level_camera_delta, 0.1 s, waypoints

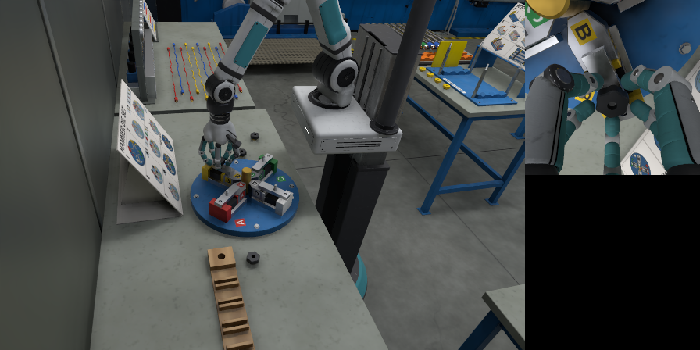R -83 729 983, 0 100 0, -95 0 31, 42, tips 0 -29 147, 28 -9 147, 18 24 147, -17 23 146, -28 -9 147. Base. Camera 835, 5 62 78, 100 -8 0

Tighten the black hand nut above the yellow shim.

R500500500500471500501t500501500i500501500m500500500r501499500l501500500 B500500500
